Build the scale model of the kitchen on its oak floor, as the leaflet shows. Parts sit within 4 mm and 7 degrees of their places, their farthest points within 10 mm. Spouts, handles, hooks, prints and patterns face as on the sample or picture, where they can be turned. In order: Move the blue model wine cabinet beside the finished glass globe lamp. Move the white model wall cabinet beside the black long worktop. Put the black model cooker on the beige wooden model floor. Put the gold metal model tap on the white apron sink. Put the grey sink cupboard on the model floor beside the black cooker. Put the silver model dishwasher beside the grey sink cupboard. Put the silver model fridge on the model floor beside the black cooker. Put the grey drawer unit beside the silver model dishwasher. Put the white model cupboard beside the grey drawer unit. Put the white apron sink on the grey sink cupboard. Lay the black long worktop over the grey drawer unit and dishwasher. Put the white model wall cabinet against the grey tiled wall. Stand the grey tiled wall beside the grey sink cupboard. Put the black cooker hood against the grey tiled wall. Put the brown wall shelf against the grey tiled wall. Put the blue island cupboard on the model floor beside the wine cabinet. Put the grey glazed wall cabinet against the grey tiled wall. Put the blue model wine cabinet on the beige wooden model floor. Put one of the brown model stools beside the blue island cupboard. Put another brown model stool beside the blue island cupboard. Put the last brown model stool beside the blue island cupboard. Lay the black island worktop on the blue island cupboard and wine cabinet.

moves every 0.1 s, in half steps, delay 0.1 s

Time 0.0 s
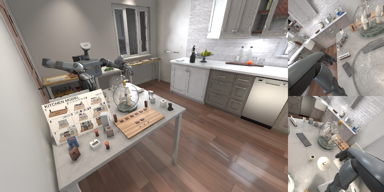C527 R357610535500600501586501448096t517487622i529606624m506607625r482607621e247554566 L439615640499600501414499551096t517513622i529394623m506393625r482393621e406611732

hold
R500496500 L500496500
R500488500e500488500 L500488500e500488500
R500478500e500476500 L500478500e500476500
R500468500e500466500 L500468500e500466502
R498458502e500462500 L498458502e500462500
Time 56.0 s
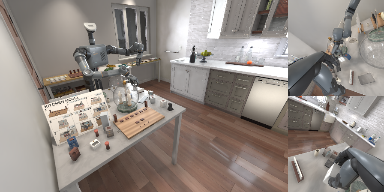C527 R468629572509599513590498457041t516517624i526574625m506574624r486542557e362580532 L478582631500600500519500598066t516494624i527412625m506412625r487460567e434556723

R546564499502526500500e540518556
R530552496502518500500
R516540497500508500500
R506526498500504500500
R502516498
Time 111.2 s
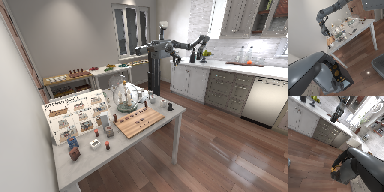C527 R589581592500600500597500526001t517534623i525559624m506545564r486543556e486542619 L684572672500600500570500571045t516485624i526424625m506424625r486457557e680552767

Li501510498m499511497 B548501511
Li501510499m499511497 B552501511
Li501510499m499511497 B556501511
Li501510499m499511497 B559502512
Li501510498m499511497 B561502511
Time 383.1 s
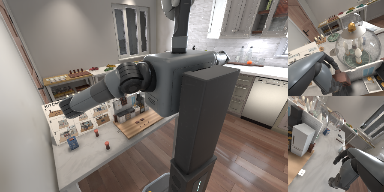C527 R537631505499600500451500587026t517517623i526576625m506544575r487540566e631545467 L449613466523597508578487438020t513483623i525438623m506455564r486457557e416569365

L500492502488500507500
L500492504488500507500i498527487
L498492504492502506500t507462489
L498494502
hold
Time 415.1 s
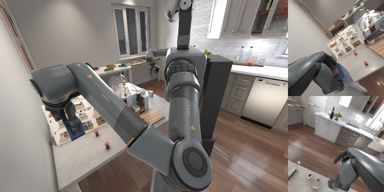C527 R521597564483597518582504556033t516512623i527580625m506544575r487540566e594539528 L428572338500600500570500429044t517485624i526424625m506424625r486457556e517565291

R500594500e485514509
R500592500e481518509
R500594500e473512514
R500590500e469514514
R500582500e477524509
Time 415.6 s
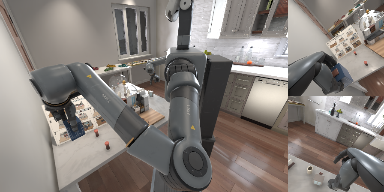C527 R521624563483597518582504556033t516512623i527580625m506544575r487540566e588543530 L428572338500600500570500429044t517485624i526424625m506424625r486457556e517565291

R502566500e484532503
R502546498
R502524498
R500510500
hold
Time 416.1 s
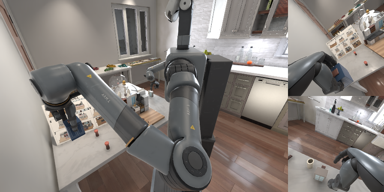C527 R521639563483597518582504556033t516512623i527580625m506544575r487540566e584550532 L428572339500600500570500429044t517485624i526424625m506424625r486457556e517565291

R500500500
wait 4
R502500500
hold
hold
R489510519498500500500
R478522535498502498500
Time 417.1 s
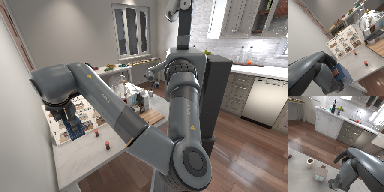C527 R521640563483597518582504557033t516512623i527580625m506544575r487540566e584550532 L428572338500600500570500429044t517485624i526424625m506424625r486457556e517565291

R478538531
R483550521
R489548513
R494534506
R498518502
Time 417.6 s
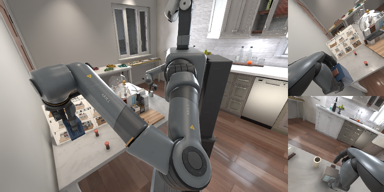C527 R516650570484597517583504556033t516512623i527580625m506544575r487540566e578559532 L427572339500600500570500429044t517485624i526424625m506424625r486457556e517565291

R500508502
hold
R500502500
hold
hold
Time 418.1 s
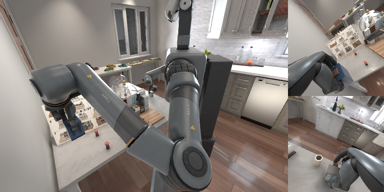C527 R516653571484597517583504556033t516512623i527580625m506544575r487540566e577561532 L428572338500600500570500429044t517485624i526424625m506424625r486457556e517565291

R498498498t501504500i500497500
R498498498500502500500t500506500i499495500
R498500500
Rt500504500i500495500 Lt501478496m500511497
Rt500503500i499495500
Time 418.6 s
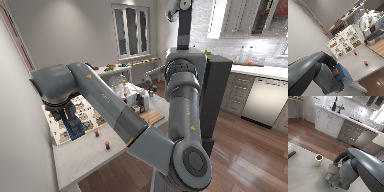C527 R515653571484597517583504555026t517518623i526576625m506544575r487540566e576562532 L428572338500600500570500429044t517485624i526424625m506424625r486457556e517565291

Rt500503500i499495500
Rt500503500i499495500
Rt500503500i499495500
Ri500497499
Rt501509499i499491498m500500498r500500498
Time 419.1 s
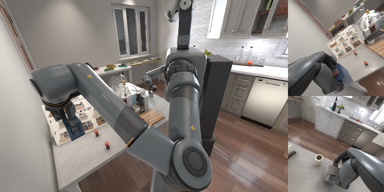C527 R515653571484597517583504555020t517520623i526570625m506544575r487540566e576562532 L428572338500600500570500429044t516485623i526424625m506424625r486457556e517565291

Rt502516497i499485496m500500497r500500497
Rt502518496i499483495m500500497
Rt502519496i498482495m500500497r500500497
Rm500500497r500500497
R500496500m500500497
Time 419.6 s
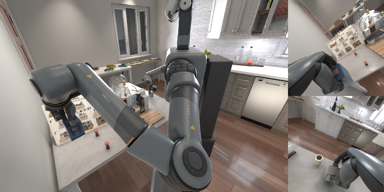C527 R515653571484597517583504555018t515522623i525569625m506544571r487541562e576562532 L428572338500600500570500429044t516485623i526424625m506424625r486457556e517565291

R500478498498498500500t504519496m500500497r500500497e506488502
R500456494496498498500e512476503
R495440486490494497500m500500497r500501497
R489434477482488495500
R484434471478484495500
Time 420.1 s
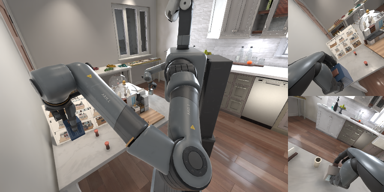C527 R514643568485598511581506558018t515522623i525569625m506544566r487541558e578556533 L428572339500600500570500429044t516485623i526424625m506424625r486457556e517565291

R480436465476482496500m500501498r500501499
R476436463476482496500e500472504
R474436462476482496500
R471436458478480495500 Lt503478496
R469438454480480497500
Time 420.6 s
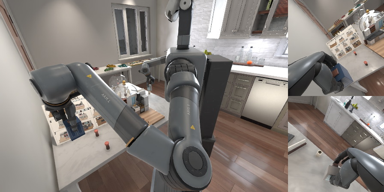C527 R508625557489599487571517568018t515522623i525569625m506545564r486542557e579546534 L428572339500600500570500429044t516485624i526424625m506424625r486457556e517565291

R467438452480480499500
R465440450480480499500t505518496i498481494
R463438446480478501500
R460438442482478503500e480470507 Le500502500
R458438439484476505500e474466508
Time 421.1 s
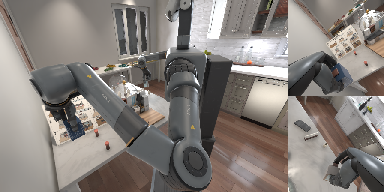C527 R499608543494594467556530577018t516522623i525569625m506545564r486542557e575541536 L428572338500600500570500429044t517485624i526424625m506424625r486457556e517565291

R456440433486474507500e472472506
R455442429489472509500
R455444425491472511500
R455448419493470514500
R457454417497468516500
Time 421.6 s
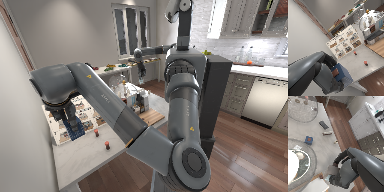C527 R487592523497590457532542585018t516522624i525569625m506545564r486542557e568533537 L428572338500600500570500429044t517485624i526424625m506424625r486457556e516566291

R459462418503468518500
R463470422505470518500
R467480426507472518500e469410482
R470486432509474519500e468382462
R474494439511474519500e469386450
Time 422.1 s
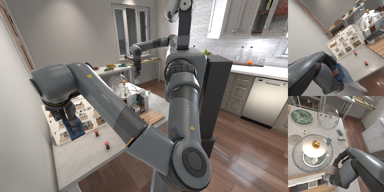C527 R477583501495592460500540592018t516522624i525569625m506545564r486542557e559515535 L427572338500600500570500429044t517485624i526424625m506424625r486457556e516566291

R478504439513474517500e461412448
R478510441515476517500e455432451
R481516447515476515500e451444453
R483524449517476515500e445462457
R485532451517478515500e433476462
